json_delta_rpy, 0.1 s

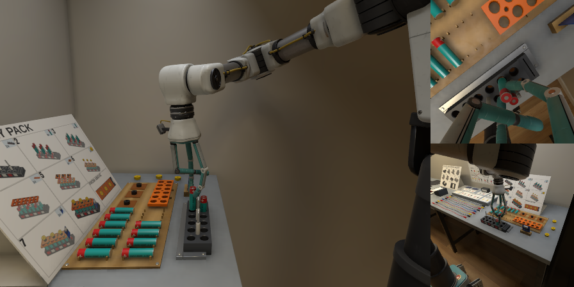R 419 -299 88, -12 -5 -99, -91 -40 13, 43, tips 0 53 154, 13 6 202, -14 7 202. Base. Camera 405 304 351, -8 -98 -21, -100 7 5

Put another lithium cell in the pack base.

{"arm": {"position": {"x": -0.5, "y": 0.3, "z": -5.2}, "grip": 0.16}}
